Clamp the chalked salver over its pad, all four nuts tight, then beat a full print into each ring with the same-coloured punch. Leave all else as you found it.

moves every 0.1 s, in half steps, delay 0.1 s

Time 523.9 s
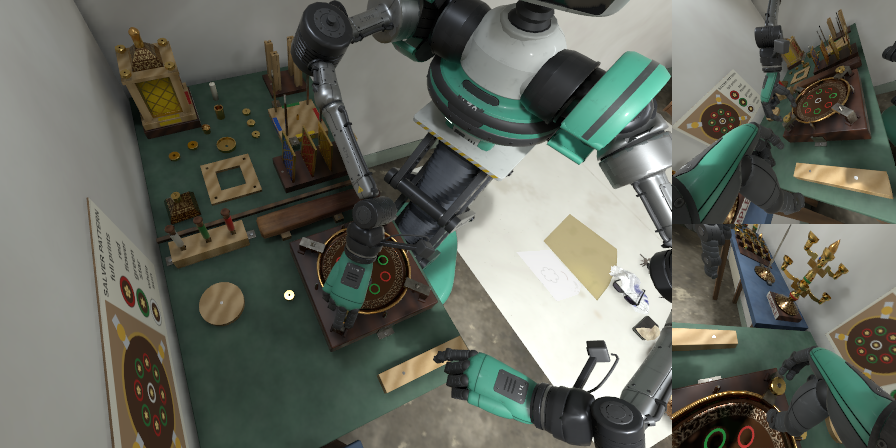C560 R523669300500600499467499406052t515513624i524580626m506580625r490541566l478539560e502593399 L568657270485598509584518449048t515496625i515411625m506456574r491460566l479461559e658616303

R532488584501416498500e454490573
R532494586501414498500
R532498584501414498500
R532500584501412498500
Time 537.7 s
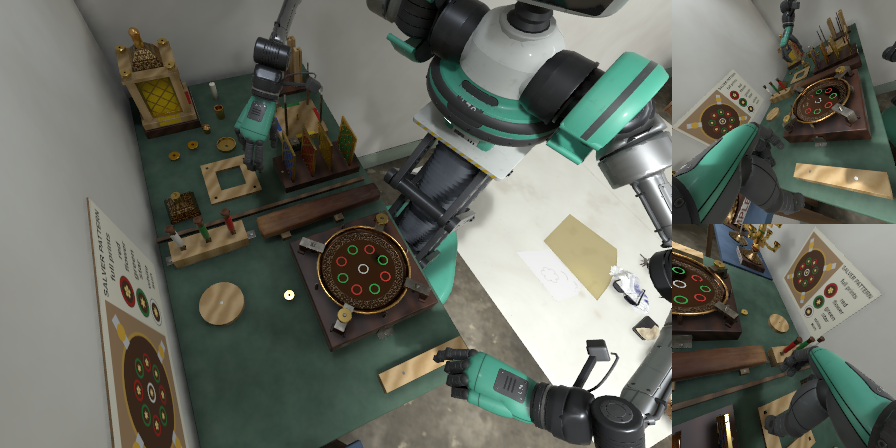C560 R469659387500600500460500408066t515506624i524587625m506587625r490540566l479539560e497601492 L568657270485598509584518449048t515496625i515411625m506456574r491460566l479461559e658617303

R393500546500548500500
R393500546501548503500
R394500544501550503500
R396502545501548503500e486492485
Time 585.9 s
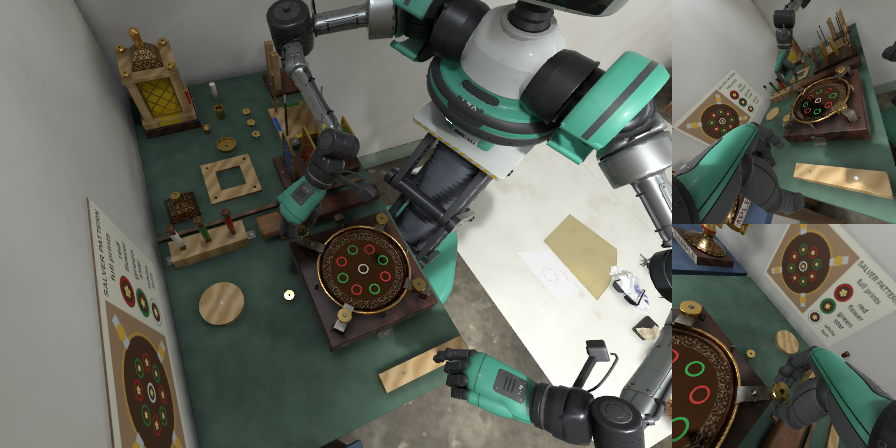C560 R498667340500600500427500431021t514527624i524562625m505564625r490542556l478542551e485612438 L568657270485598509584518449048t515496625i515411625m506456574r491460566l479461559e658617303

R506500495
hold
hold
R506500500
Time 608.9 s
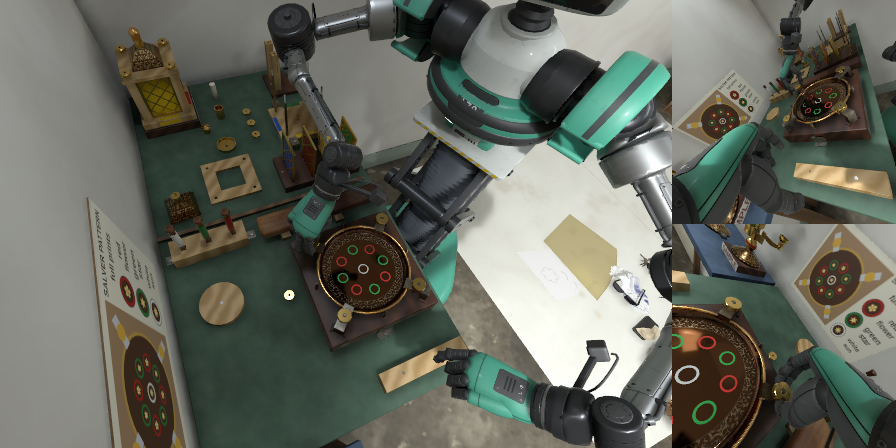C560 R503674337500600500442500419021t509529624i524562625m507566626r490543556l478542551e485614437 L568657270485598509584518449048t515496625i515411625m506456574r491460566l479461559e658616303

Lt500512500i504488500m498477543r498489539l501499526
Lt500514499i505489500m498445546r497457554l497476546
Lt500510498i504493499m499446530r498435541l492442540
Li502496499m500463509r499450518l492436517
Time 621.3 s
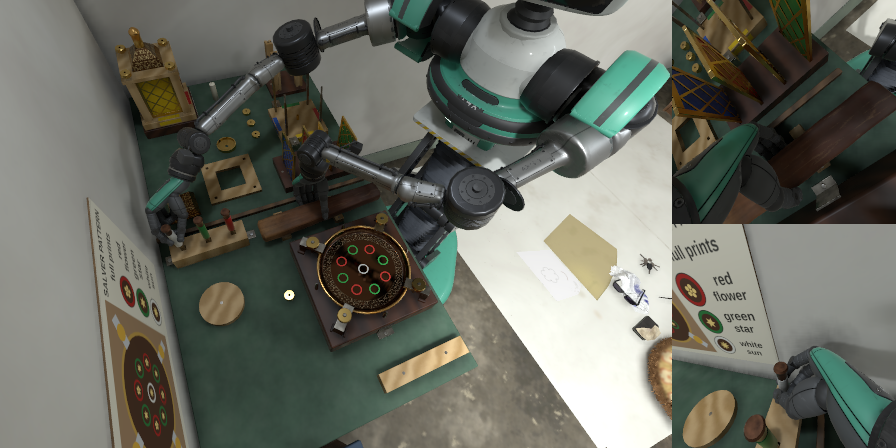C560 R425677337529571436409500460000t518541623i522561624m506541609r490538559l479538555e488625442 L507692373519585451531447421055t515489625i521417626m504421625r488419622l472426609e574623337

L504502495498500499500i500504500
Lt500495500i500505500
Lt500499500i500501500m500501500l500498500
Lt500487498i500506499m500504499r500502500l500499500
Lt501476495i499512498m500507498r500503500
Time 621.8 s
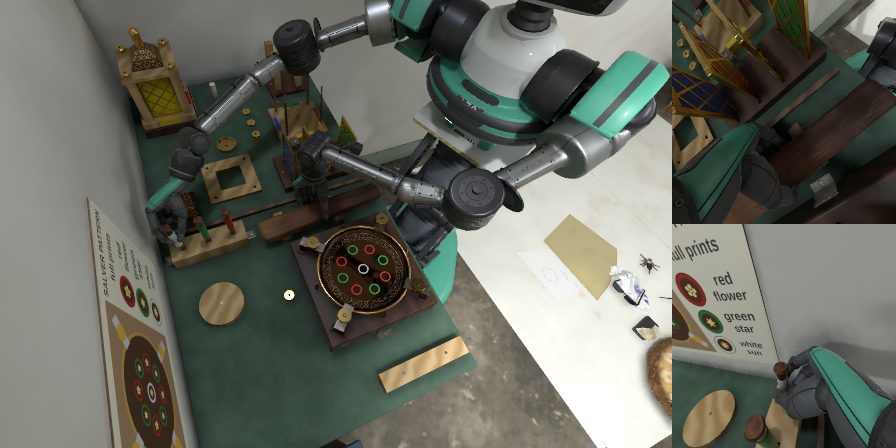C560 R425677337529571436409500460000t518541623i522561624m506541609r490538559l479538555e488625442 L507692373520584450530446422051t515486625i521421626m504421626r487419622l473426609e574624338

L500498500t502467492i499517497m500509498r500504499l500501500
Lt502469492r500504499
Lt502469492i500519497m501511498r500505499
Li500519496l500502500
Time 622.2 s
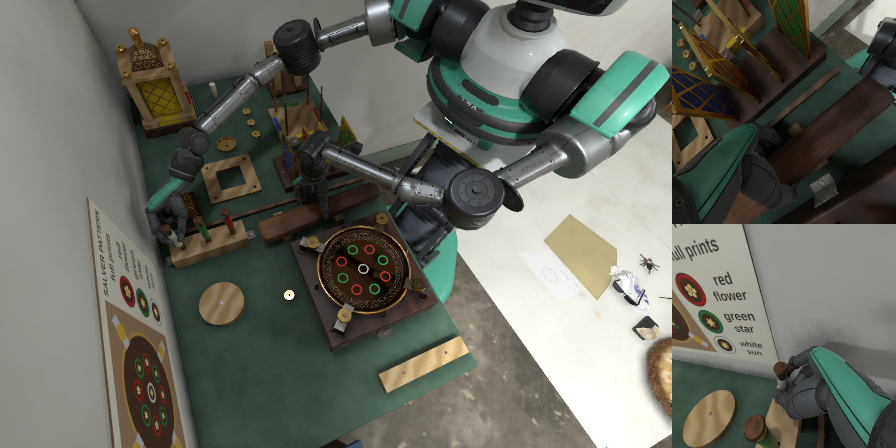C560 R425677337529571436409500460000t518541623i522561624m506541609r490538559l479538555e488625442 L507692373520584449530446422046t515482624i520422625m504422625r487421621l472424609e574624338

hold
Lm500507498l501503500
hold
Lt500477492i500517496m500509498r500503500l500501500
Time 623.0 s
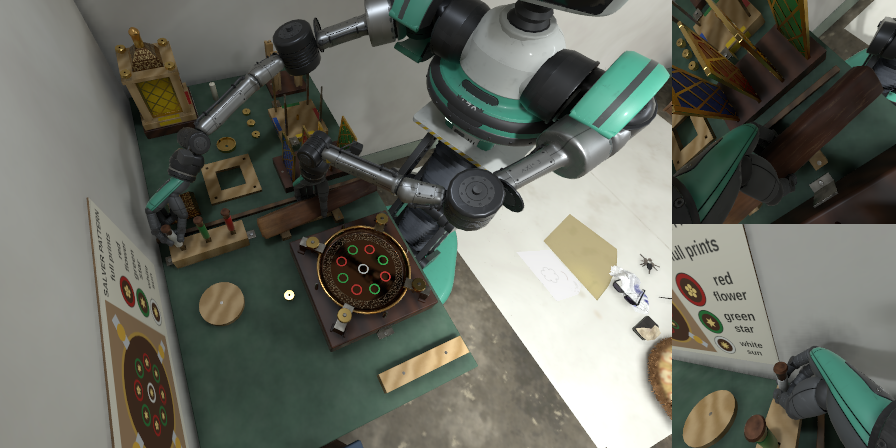C560 R425677337529571436409500460000t518541623i522561624m506541609r490538559l479538555e488625442 L507692372520584449530446422027t516471623i521429625m504430624r487427621l473426609e574624337

Lt500501499i500498499m500497499r500497499l500497500
Lr500499500
Lr500502500
Lm500501500
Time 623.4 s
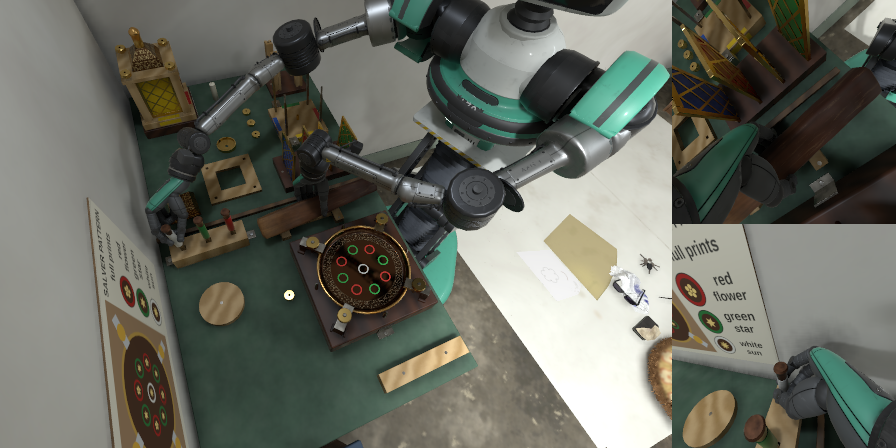C560 R425677337529571436409500460000t518541623i522561624m506541609r490538559l479538555e488625442 L507691373520584449530446422033t516473622i521425624m504426624r487424621l473423609e574624337

hold
Lt499503502i500498501m500498501r500501501l500502500
L501500498t499501502r500504501l500504500
L501500498501498503500i500498501l500499500
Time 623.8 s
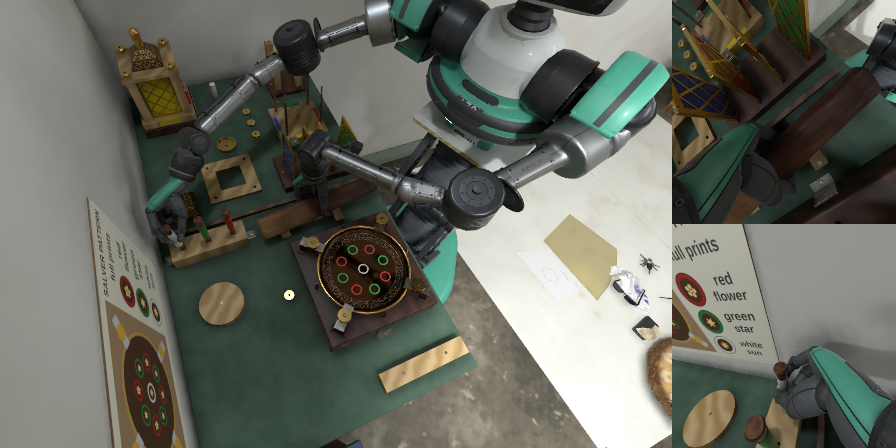C560 R425677337529571436409500460000t518541623i522561624m506541609r490538559l479538555e488625442 L507691373520584449530446422034t516473623i521424624m504426624r487426621l473423609e574624337

Lt499498500r500505500
Lt500497500r500500499
Lt500497500r500500499
hold
Lt500496499i500503500m500501500
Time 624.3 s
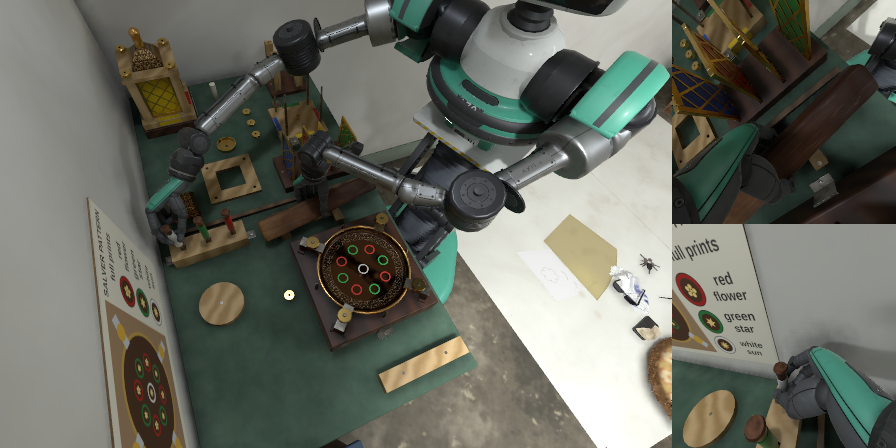C560 R426677337529571436409500460000t518541623i522561624m506541609r490538559l479538555e488625442 L507692373520584450531446422035t515473624i521422625m504424625r487427622l473422609e574624337

Lt501485495i500510499m500504499r500502500
L503498499t502475490i500516497m500508498r501504499l500501500
Lt503473489i499516497r501505499
L499496502t502474490i499515497m500507499r501506499
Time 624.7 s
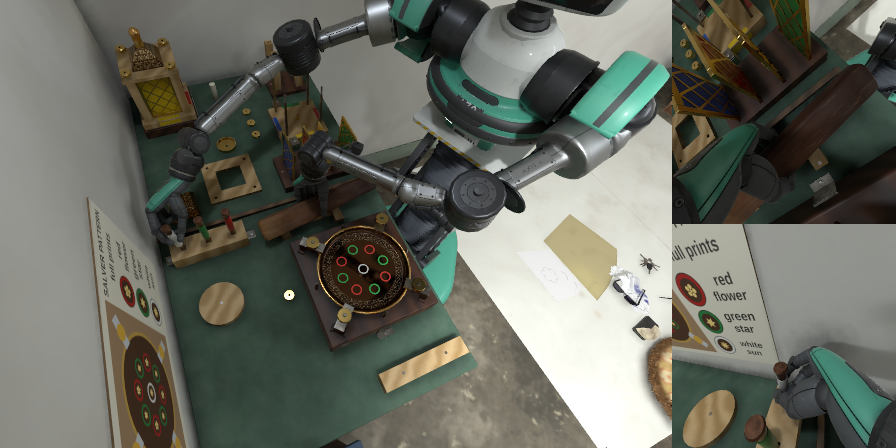C560 R425677337529571436409500460000t518541623i522561624m506541609r490538559l479538555e488625442 L507692372520584450531446422029t515469623i521425625m504426624r487427621l473422609e575624337

L499496502l500501500
hold
Lm500507498
hold
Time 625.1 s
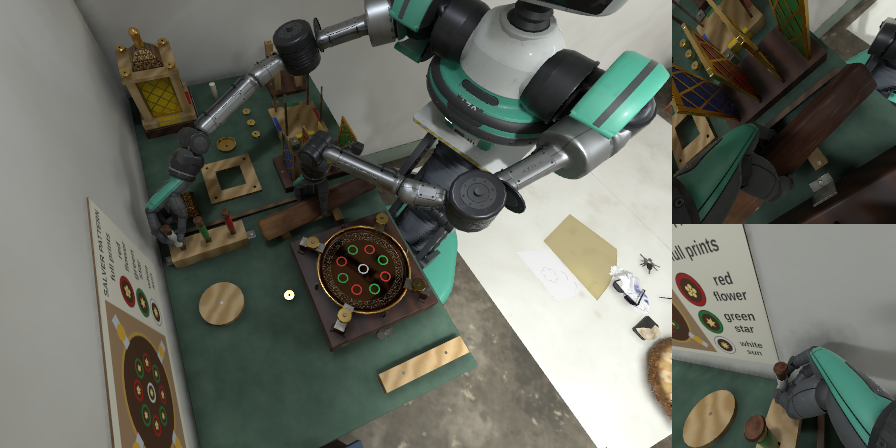C560 R425677337529571436409500460000t518541623i522561624m506541609r490538559l479538555e488625442 L507691372520584450531446422027t516468623i520426625m504427625r488428621l473424609e575624337

hold
L501500496510502503500t501481493i500511498m501505498r500505499
L502504492522502509500t500485495i500509499m501504499r500504499
L504508487536500513500t500488496i500507499m500503499
L507514483541500515500t499490497i501505500m500502500
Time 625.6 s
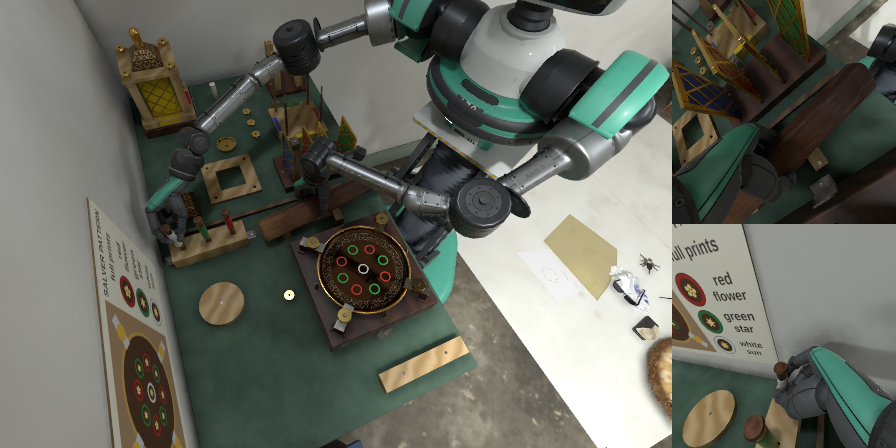C560 R425677337529571436409500460000t518541623i522562624m506541609r490538559l479538555e488625442 L507692372516590458533455417027t516469623i520426625m504428624r488429621l473424609e577625334

L507516483541500515500t499492498i501504500m500501500r500502500
L507514485536500513500t499494499i500503500
L506512489524500510500m500501500
L502510492511500506500t498496499r500502500
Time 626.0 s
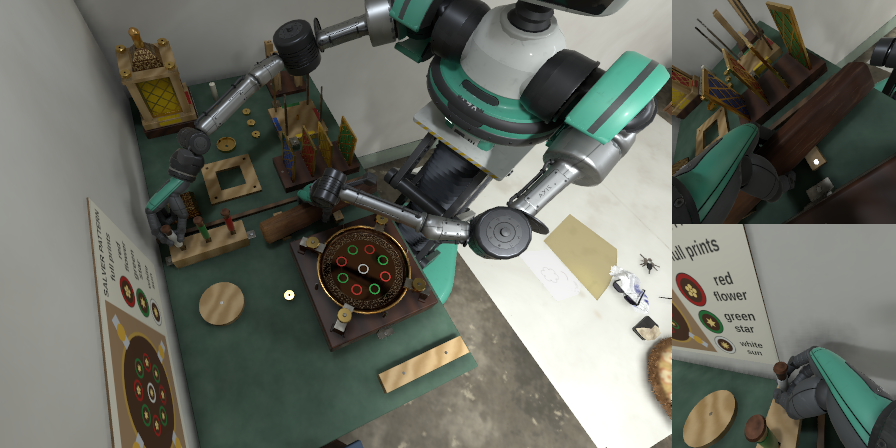C560 R426677337529571436409500460000t518541623i522562624m506541609r490538559l479538555e488625442 L508694370506599484536483408024t516467623i521427625m504428624r488430621l473424609e587633326

L501508496t499496499i500503500
L501508498500500500500m500501500
hold
Lt499496499
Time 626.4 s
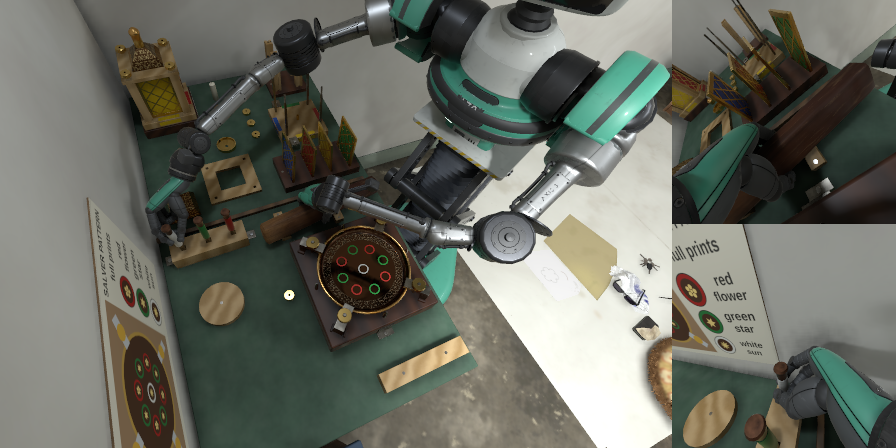C560 R426676337529571436409500460000t518541623i522562624m506541609r490538559l479538555e488625442 L508694370504599488536487408024t515467623i521428625m504429625r488431621l473424609e590634324

Lt499493499i500504500m500501500r500502500
L502512494497500497500t501484494i500509498m500504499r500503499
L502516492497500495500t502475490i500514497m500507498r500505499l500501500
L504516493497500495500
L504514493500500494500i499515497m500507498
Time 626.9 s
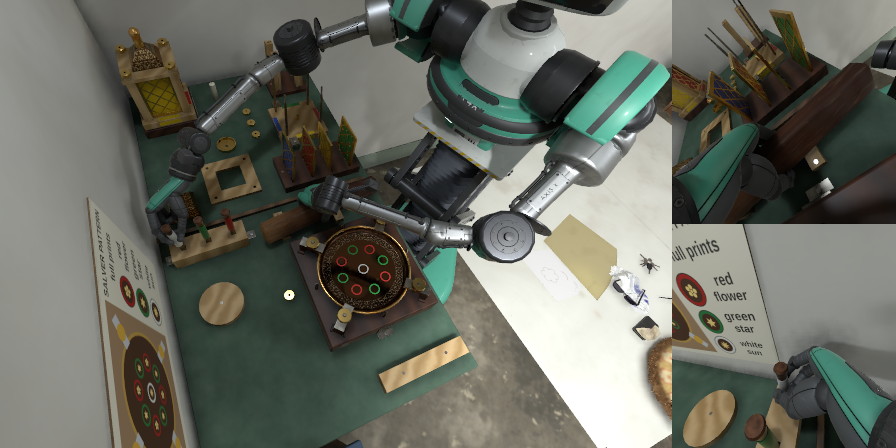C560 R426676337529571436409500460000t518541623i522562624m506541609r490538559l479538555e488625442 L508694370505599488536487408021t515464623i521428625m504430625r487431621l473424609e589635325

L502512492503500490500i499515497m500507498r501506498l500501500
L500508494506500487500t500488495i499514497r501506499
L500504494509500486500i499514497m500502500
L499500497514498483500t502490496i500513497r500501500l500501500
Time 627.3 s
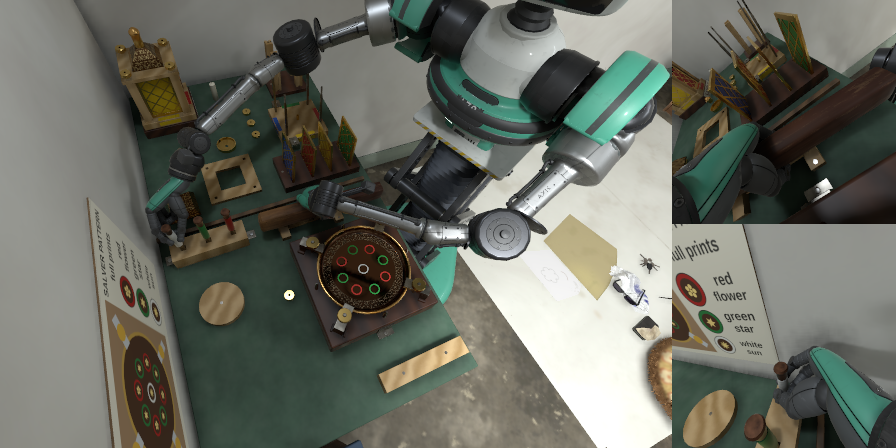C560 R426677337529571436409500460000t518541623i522562624m506541609r490538559l479538555e488625442 L508695370511599492536489407003t515453619i521434623m504437623r488437620l473425609e588635327

L499496497516498482500t503488495m500502500r500501500
L498494499514498481500t503487495i500512497e474484521
L497494501511500487500t503486494l500501500
L497494501507500492500t503485494m500501500e485482508
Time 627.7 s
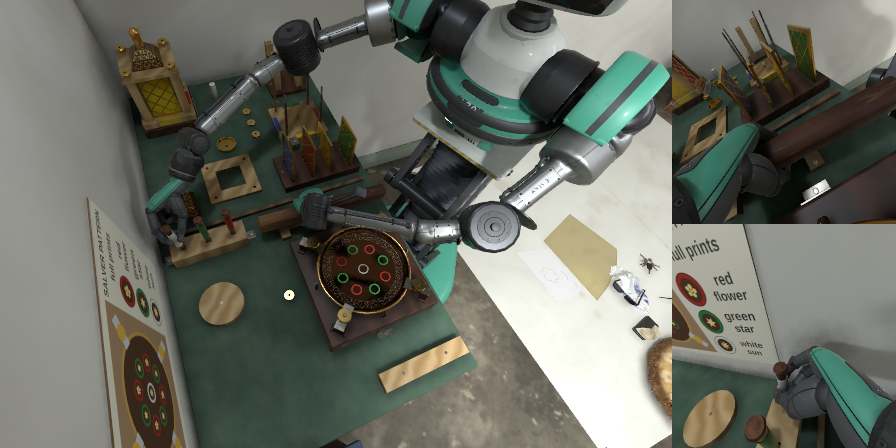C560 R426677337529571436409500459000t518541623i522562624m506541609r490538559l479538555e488625442 L508695369521598501536494407002t514455620i521437623m504439622r488439620l473425609e584634331

Li499512496m500501500
Li499512497
Lm500501500r500501500l500501500
Rt502514494m500498500
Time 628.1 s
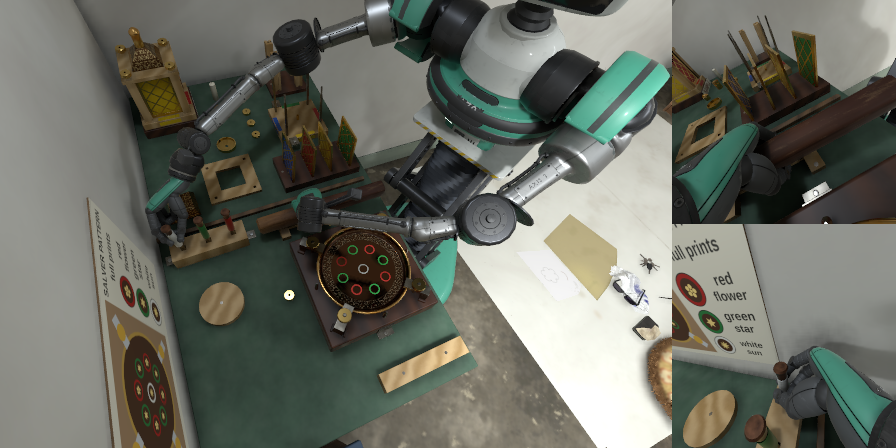C560 R426677337529571436409500460000t518541623i522562624m506541609r490538559l479538555e488625442 L508695370526596505535495407001t514454621i521437623m504440622r488439620l473426609e581632332

Rt503514494m500497501 Li499513496m500501500
Rt503514494m500496500
Rm500496501
Rm500498501
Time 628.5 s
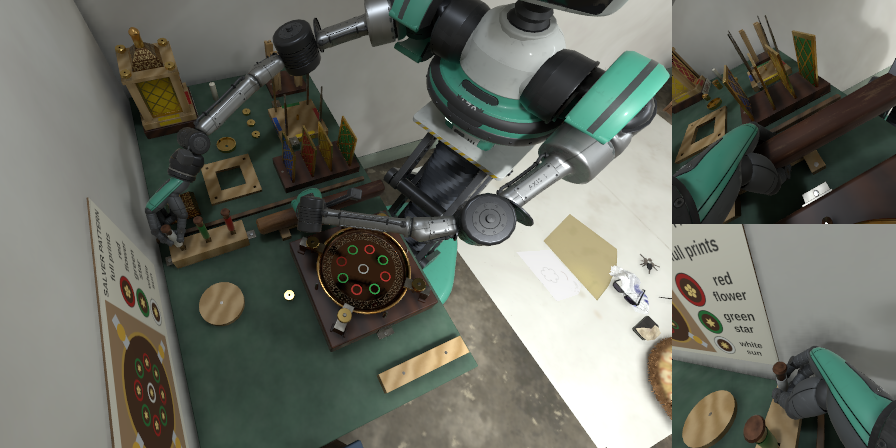C560 R425677337529571436409500460000t520541623i522561624m506539609r490538559l479538555e488625442 L508695370526596505535495407000t515454621i520437624m504441622r488440620l473426609e581632332

Rt500514494m499501501
hold
hold
hold
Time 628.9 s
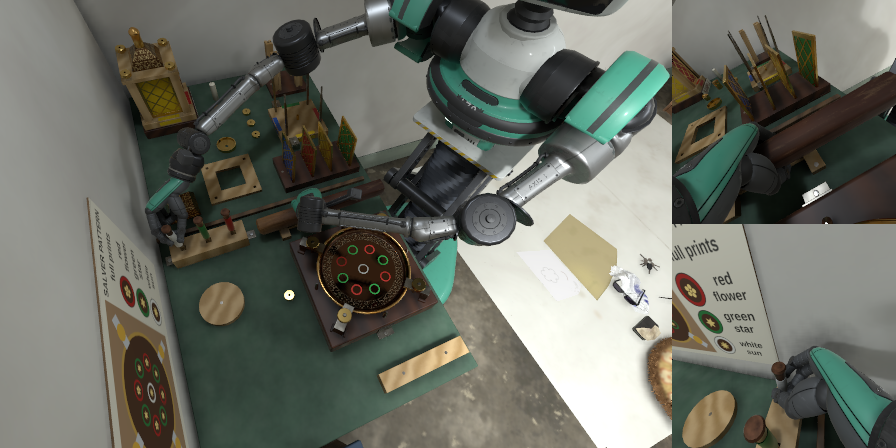C560 R425677337529571436409500460000t521541623i522561623m505537609r490538559l479538555e488625442 L508695370526596505535495407000t515454621i520438623m504441622r488440620l473426609e581632332

Rm500504501 Lt504487495r500502500l500501500
Rt498514494m500506501
Rm500507501
Rt497515494m500507504 Lt502486494m500501500r500502499l500501500
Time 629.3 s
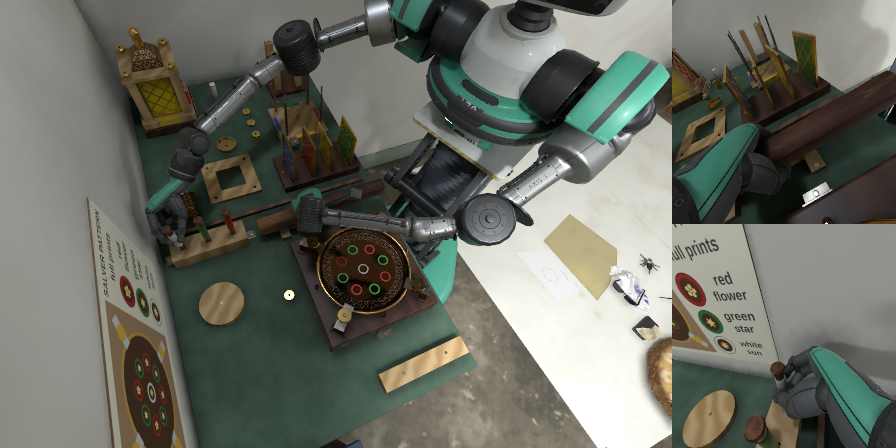C560 R425677337529571436409500460000t521541623i522561624m505539608r490538559l479538555e488625442 L508694370526596505535495407000t515454621i520438623m504441622r488440620l473427609e581632332

Rm499507506
Rm499503505 L499496502499500504500t501492497i501508498m500499500
L499494502495500509500t501496499i501506499m500498501r499500500
L501494503489500515500t500498500i501504500m500497502
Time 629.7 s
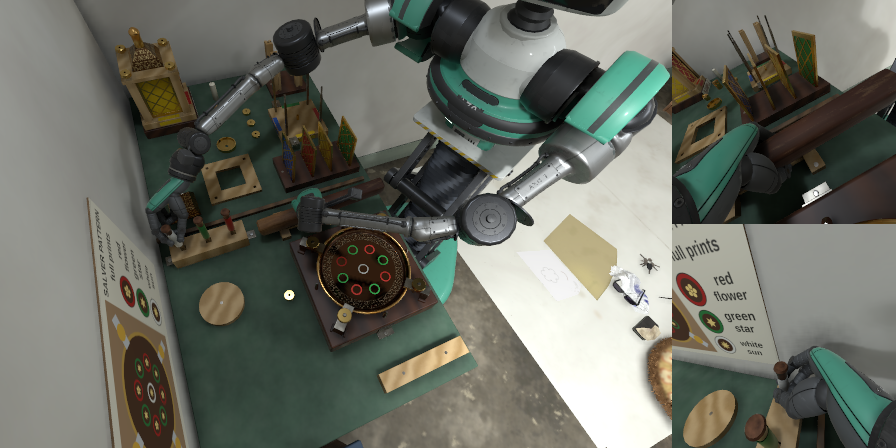C560 R426677337529571436409500459000t518542623i522562624m505542608r490538559l479538555e488625442 L508694370525597505535495407000t516454621i520438623m504442622r488441620l473427609e582632331

L504498501481500521500t500498499i500502500m500497501r500499500
Rt502514494m500497501 L506502502480502523500t500497499i500504500
Rt503513494m500495500 L506502500481502519500t500497499m500499500r500499500
Rm500494499 L504502501487500515500i500504499r500498501
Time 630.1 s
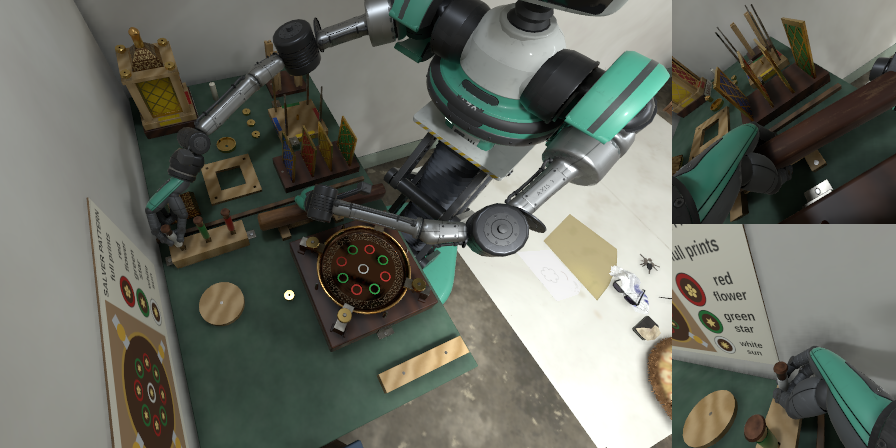C560 R425677337529571436409500460000t519542623i522562624m506541609r490538559l479538555e488625442 L508695370513599494536490407004t515457622i521436625m504439624r488440620l473427609e587632326

Rm500496500 L503502499491500508500t500497499i500503499m500500501r500497501
Rt499514494m499499501 L501502498496500505500t500497499r500498501
Rt497515494i499490496m499503502 Li499502500
L501502498500500500500
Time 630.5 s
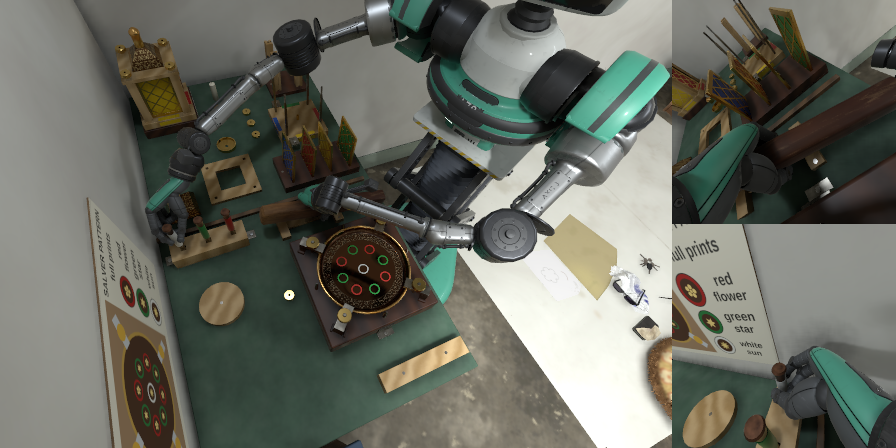C560 R425677337528571436409500460000t521540623i522560623m505536609r490538559l479538555e488625442 L508695370505599487536486408005t515458623i522437624m504438624r488437621l473427609e589632323

Rt499515494m500504500 Lt500497499i499501500
Rt498515494m501506501 Li500502500
Rt497515494m501507502 L501504498t502490496i500505499m500502499r500501500l500501500
Rt497514494m500508505 L501506496498500499500t503480491i499510497m500504498r500502500
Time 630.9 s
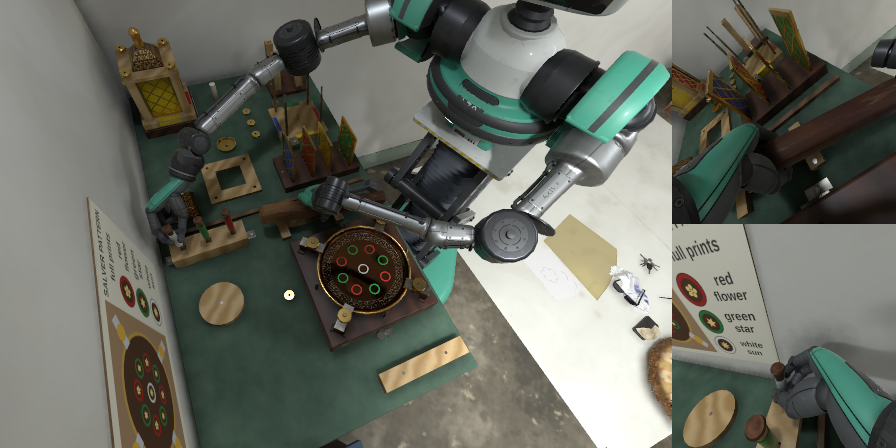C560 R426677337529571436409500460000t521541623i522561623m505539608r490538559l479538555e488625442 L508695370505599488536487408006t515458623i521437624m504438625r488437621l473427609e589632323

Rm499506506 L501508496499500497500t504477489i499513496m500505498l500502500
Ri498488495m500502504 L501506496501500496500t503480491r500503499
L499504496504500493500t502484492l500503500
L499502496507500490500
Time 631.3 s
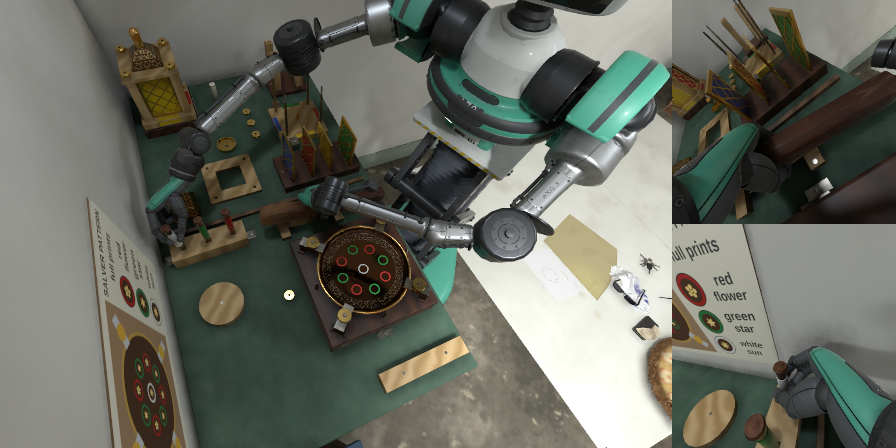C560 R426677337529571436409500460000t519542623i522562624m505542609r490538559l479538555e488625442 L508695370506599488536487408000t516452621i521438624m504443623r488439621l472428609e588632324

L499500497511500487500l501503500
L498496499513500485500t501484493i499514496
L497494501516500484500
L495492503518498483500
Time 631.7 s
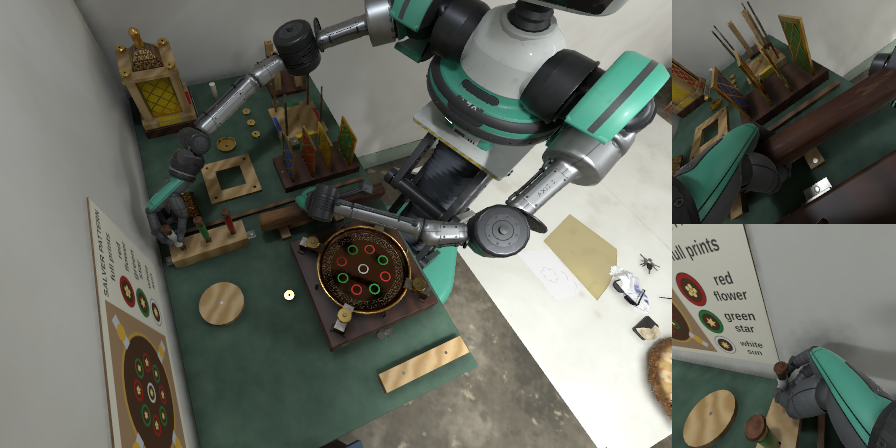C560 R426677337529571436409500460000t519542623i522562623m506541609r490538559l479538555e488625442 L508695369515599495535490407000t516453621i521437624m504443622r488440620l473429609e586632327

L495490503515498486500e479490521
L497492501509500490500e484486512
L498492499504500495500e490488505
Le495494503
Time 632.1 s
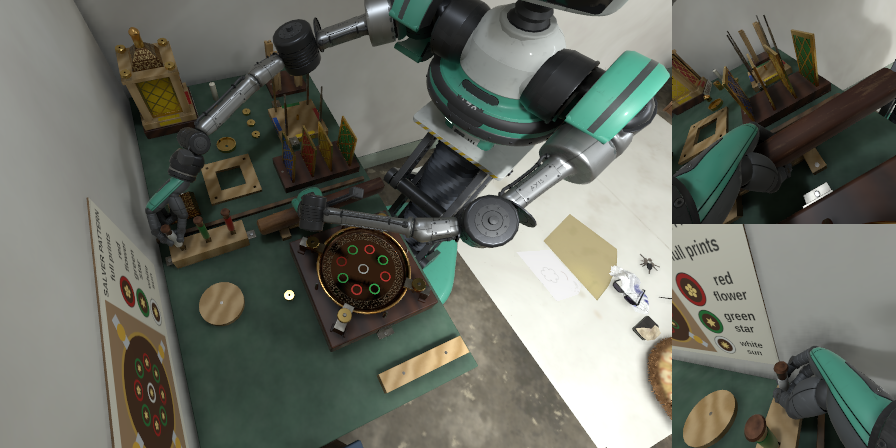C560 R426677337529571436409500459000t519542623i522562623m506541609r490538559l479538555e488625442 L508694370524597505535496407000t516453621i521437624m504444622r488441620l473429609e582631331

Lt501485493
hold
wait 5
Lt500486494
hold
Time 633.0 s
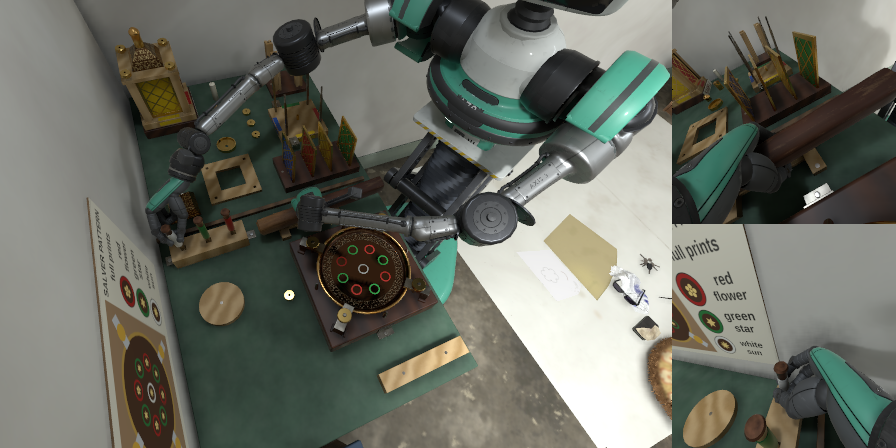C560 R426677337529571436409500459000t519542623i522562623m506541609r490538559l479538555e488625442 L508694370526597505535496407000t516453621i521437624m504444622r488441620l473429609e581630331

R500490500 L500490500
R500478500 L500476500e499486489
R500458500 L500458500e502478482
R502442501 L502440501e503474478
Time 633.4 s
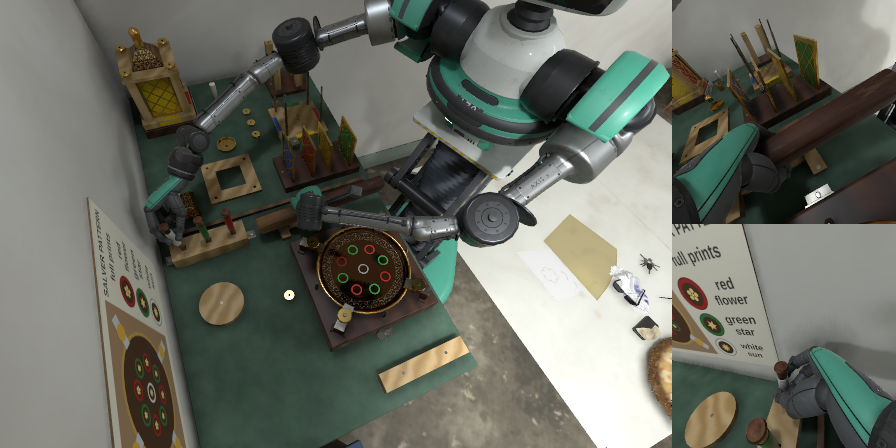C560 R425675337529571436409500460000t519542623i522562623m506541609r490538559l479538555e487624442 L507692370526597505536496407000t515453621i521438624m504444622r488441620l473429609e581630330

R511430499500498500500 L507426498e508472473
R527420496499494502500 L517414493500502500500e513468466
R548418494499492502500 L530410484498504499500e522466457
R567424494499488502500 L543408478496504501500e530464451
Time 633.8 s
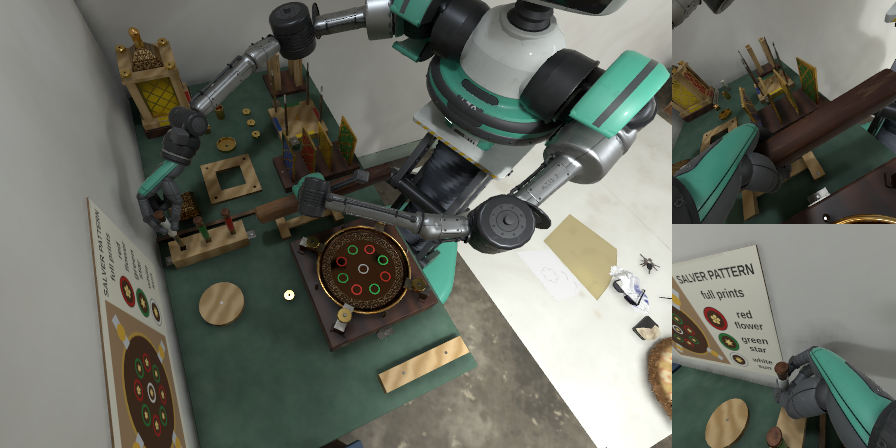C560 R429660337529571436409499457000t519542622i522562623m506542609r490538559l479538555e485618447 L510677369526597505535495406000t515453621i521438624m504444622r488441620l473429609e583624325

R585440491500484500500 L555408473494506500500e537464449
R598462489500480500500 L560408471494506498500e540462452
R607486488499478502500 L565416468492506498500e544464455
R607494488497478501500 L570422465492506498500e547464456
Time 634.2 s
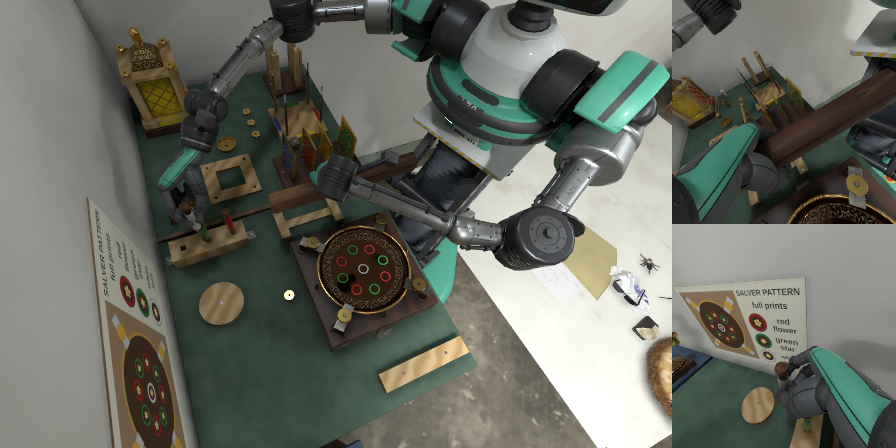C560 R444650335535571439414499449000t519542622i522562623m506542609r490538559l479538555e484613455 L519661364526597500532492405000t515453621i521438624m504444622r488441620l473429609e591617315

R607498488497480501500 L575430463492508499500e553468458
R607498488500480500500 L582438459490510499500t501487495m500501500r500501500l501503499e559472460
R609496486500478500500 L585444456490510499500e565464462
R609498486497478501500 L589452457490508497500e570464465
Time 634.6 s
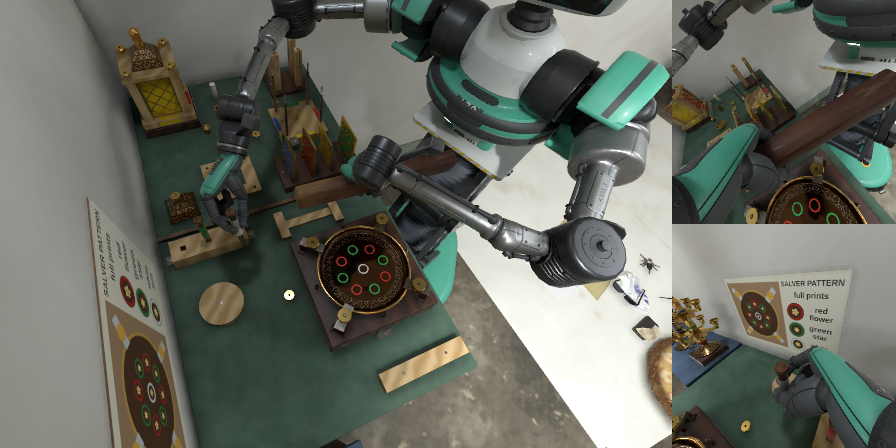C560 R469649333543571445423497436000t519542622i522562623m506542609r490538559l479538555e485612459 L536646355525596491526485405000t515454622i520438624m504444622r488441620l473430609e602610306

R609500488497478501500 L590456455490508497500t501485494r500501500e572470470
R607498488497480501500 L590458455490510497500e577476474
R607498488499480502500 L588460454490510497500
R607498486499478502500 L585462458490508497500
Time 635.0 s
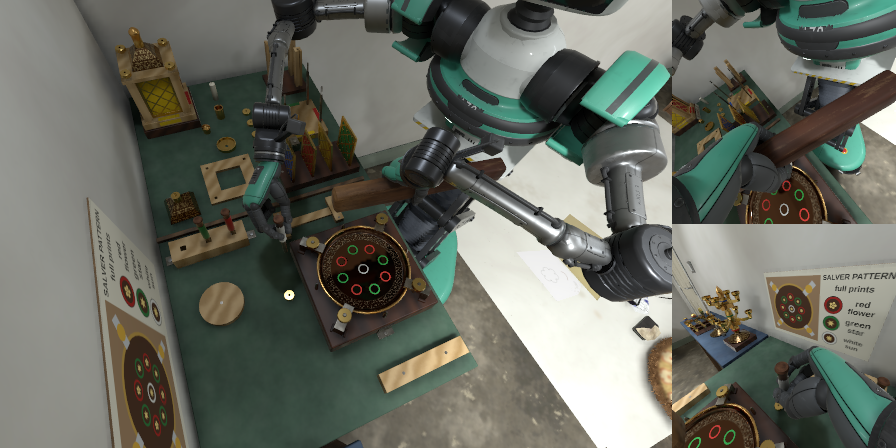C560 R491649331550571451433495426000t519542622i522562623m506542609r490538559l479538555e485613459 L555637345525595483520478405000t515454622i520438624m504444622r488441620l473430609e617604299

R607500488500478500500 L570468464492506498500
R602502488498480499500 L548476473494506498500
R596510488497482501500 L528486486
R585520489499484502500
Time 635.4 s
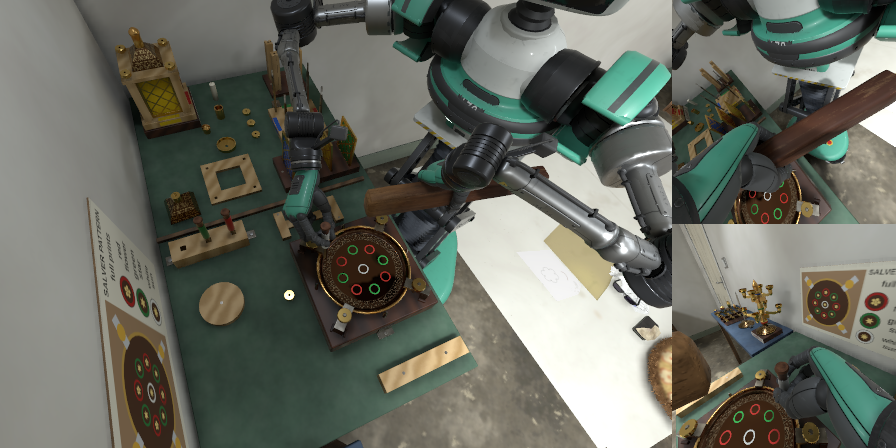C560 R513650329556571458445494417000t519542622i522562623m506542609r490538559l479538555e485615455 L568632339525594477515472405000t515454622i520438624m504444623r488441620l473430609e630601297

R576530493500486500500
R568536492500486500500
R559532493498488499500e503518476
R544524495497492501500
